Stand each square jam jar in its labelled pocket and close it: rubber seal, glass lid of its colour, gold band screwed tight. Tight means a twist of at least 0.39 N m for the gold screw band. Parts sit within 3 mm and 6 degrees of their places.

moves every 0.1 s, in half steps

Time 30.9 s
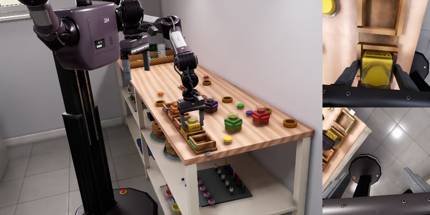C521 R471568523500600500450500413110e398487511 L520643562500600500403500474073e505543629

hold
hold
L499466504
L499434504
L500424503
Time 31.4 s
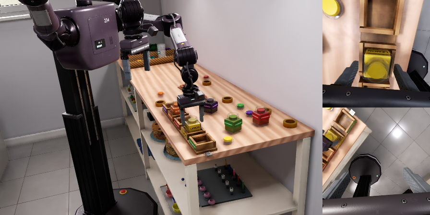C521 R471568522500600500450500413110e398487511 L520636562500600499403500474073e507539631

L497434503e503456500
L499460504e500466494
Le497490492
hold
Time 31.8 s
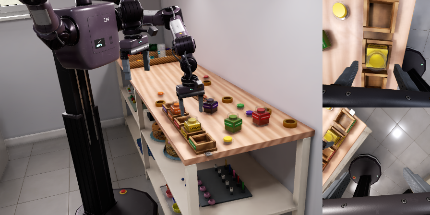C521 R471568523500600500450500413110e398486511 L519627562500600500403500474073e508532631

hold
hold
hold
B501499497
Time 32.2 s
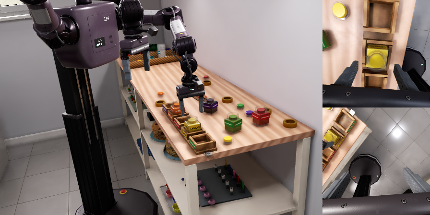C521 R471568523500600500450500413110e398486510 L520627562500600500403500475073e508532631

B504498487
B509495472
B513493458
B517490446
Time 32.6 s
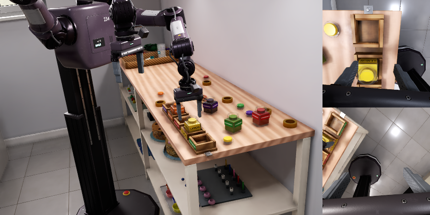C521 R464568512500600500442500419110e391486508 L515627547500600499401500484073e510532619

B520488438
B522487432
B522487429
B521487429
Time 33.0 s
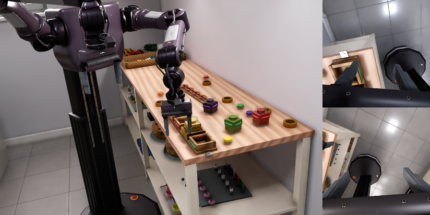C521 R442568490500600500426500433110e372486502 L500628513500600500400500505073e511532587

L497496506500500500500 B520488433
B518489440
B516491449
B512493460
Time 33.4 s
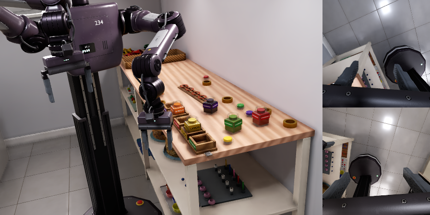C521 R421568477500600500415500447110e353486501 L482627489500600500403500523073e505532558

B508495473
B504498488
hold
hold
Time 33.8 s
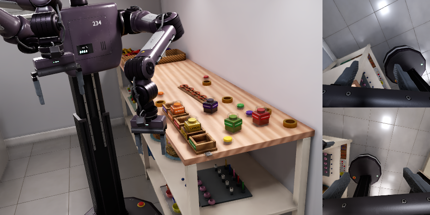C521 R417568475500600500413500450110e348486501 L479627485500600500403500526073e503532551

hold
hold
hold
hold
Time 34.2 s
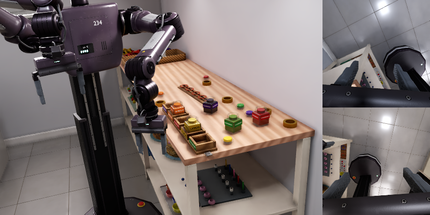C521 R417568475500600500413500450110e348486501 L479627485500600500403500526073e503532551

hold
hold
hold
L526498528500506500508
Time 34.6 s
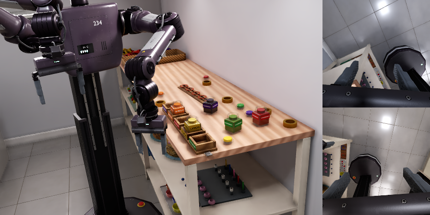C521 R417568475500600500413500450110e348486501 L479627486500600500404500527073e503532551

L550500552500510500500
L566500564500514500500
L573498571500516500500
L576498577500516500500e564484563
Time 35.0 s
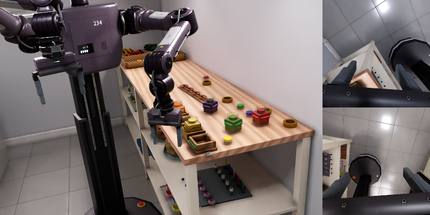C521 R418568475500600500413500450110e348486501 L494627500500600500407500537081e517531562

L574500576500518500500
L571500573500518500500
L573500574500516500500
L573500574500516500500
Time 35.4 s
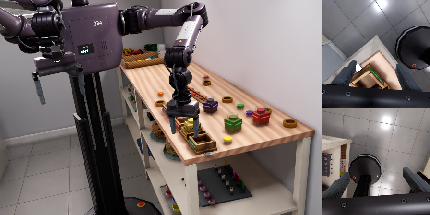C521 R417568475500600500413500450110e348486501 L511628516500600499413500549081e530528579

L576500574500516500500e533488572
L574500573501516501500e528486569
L573498571500516500500e520494565
L571500573501516499500e518494565
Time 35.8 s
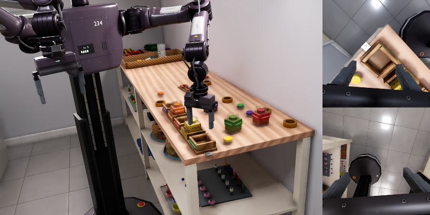C521 R418568475500600500413500450110e348486501 L527628532500600499420500560081e537525596

L573502574501518499500e515496568
L574500573500518500500e511498569
L573500574500516500500e506500565
L571498573501516499500e502500555
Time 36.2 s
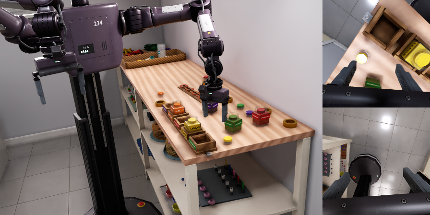C521 R418568475500600500413500450110e348486501 L544628548499600500428500570081e539525613

L573498571501516499500
L571500570500516500500e499514555
L570500571500516500500
L563504567500516500500
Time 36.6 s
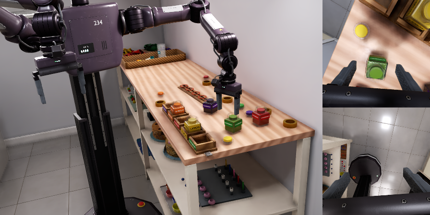C521 R418568475500600500413500450110e348486501 L560629564499600500437500578081e539527626

L551506553499514499500
L530504529500508497500
L507500510501502499500
hold
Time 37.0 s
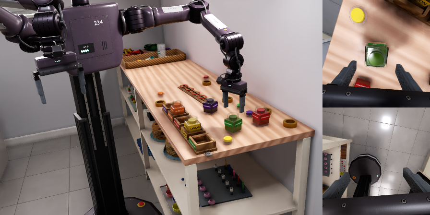C521 R418568475500600500413500450110e348486501 L566630569500600500441500581081e538528630

hold
hold
hold
L496498499
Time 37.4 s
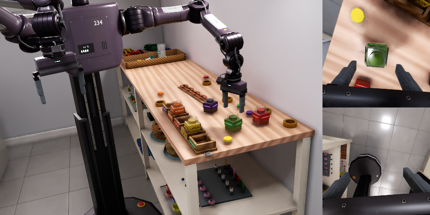C521 R418568475500600500413500450110e348486501 L566630569500600500441500581081e538528630

L494498497
hold
hold
hold
hold
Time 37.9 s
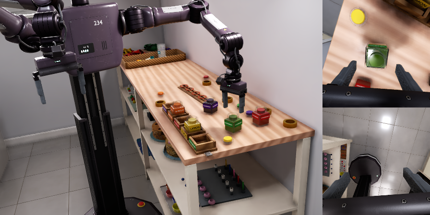C521 R418568475500600500413500450110e348486501 L565630569500600500441500581081e538528630

L496512501
L494530500
L494540500
L496542501
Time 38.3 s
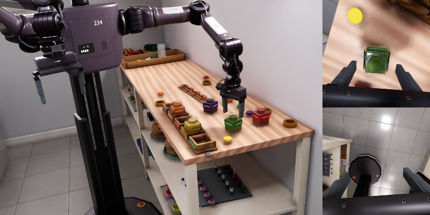C521 R418568475500600500413500450110e348486501 L565637568500600500441500581081e539529627

L499544501
L497542500
L497532503
L496518501
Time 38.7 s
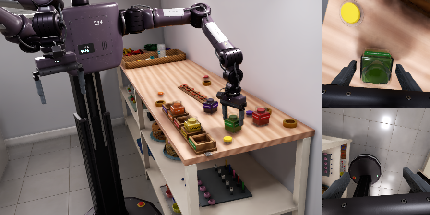C521 R418568475500600500413500450110e348486501 L565646569500600500441500581081e539532624

L497506500
hold
hold
L499498501500500500460
L499498501500500500460
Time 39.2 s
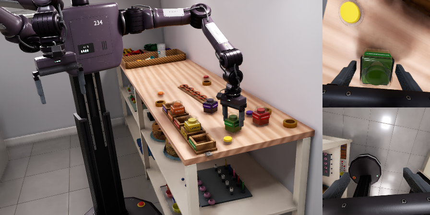C521 R418568475500600500413500450110e348486501 L565646569500600500441500581081e539532623

L496498501500500500460
hold
hold
hold
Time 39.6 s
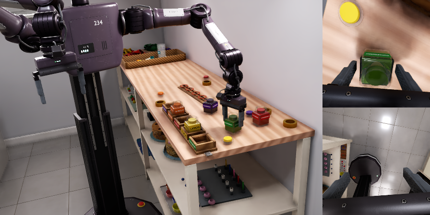C521 R418568475500600500413500450110e348486501 L565646569499600500441500581072e539532623

hold
L499498501500500500460
L499498501500500500490
L497498500500500500490
L497498500500500500490
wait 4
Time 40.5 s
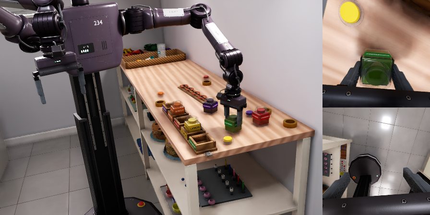C521 R418568475500600500413500450110e348486501 L565646568499600500441500581059e539532623

L493466499500502500500
L487436493500504500500
L467432473499510499500
L442442457499516499500
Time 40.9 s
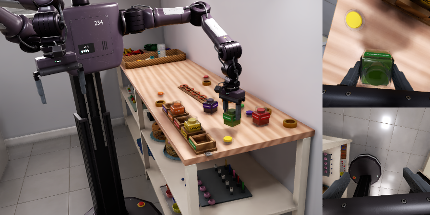C521 R418568475500600500413500450110e348486501 L562637566500600499445500583059e539530626

R494500500 L427458443501518499500
L424476437500520500500
L422486437500520500500
L420490439500518500500
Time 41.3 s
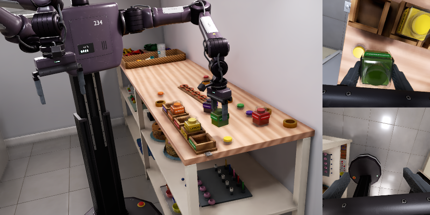C521 R418568475500600500413500450110e348486501 L546631552500600500458500591059e540528619

L422492440500518500500
L424494440500518500500e496496429
L433504448500518500500e492496428
L446514458500514500500
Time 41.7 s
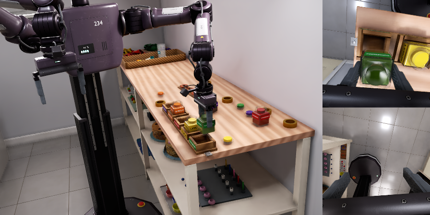C521 R418568475500600500413500450110e348486501 L530631539500600500471500596059e539528605

L469510478499508501500
hold
L500496503
hold
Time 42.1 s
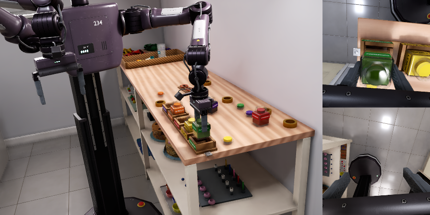C521 R418568475500600500413500450110e348486501 L526633536500600500474500597059e538529601

hold
hold
L497510500
L497522500
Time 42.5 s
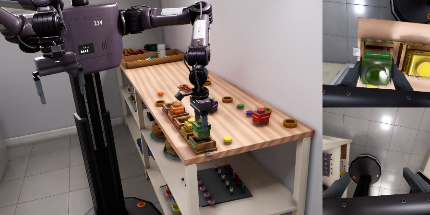C521 R418568475500600500413500450110e348486501 L526634536500600500474500597059e538529601

L499526501
L500524503
L499524501
L499522501
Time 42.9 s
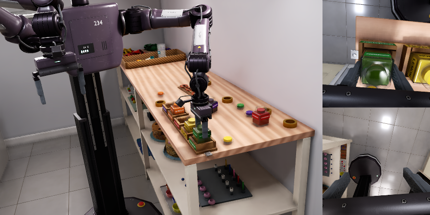C521 R418568475500600500413500450110e348486501 L526640536500600500474500597059e538532599

L499516501
L497508503500500500514
L497502503
hold
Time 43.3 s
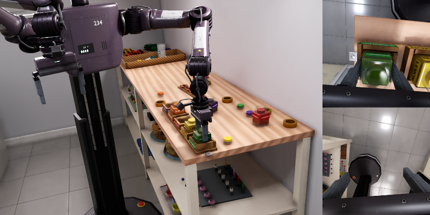C521 R418568475500600500413500450110e348486501 L526643536499600500474500597061e537533598

hold
hold
hold
hold
L499466501
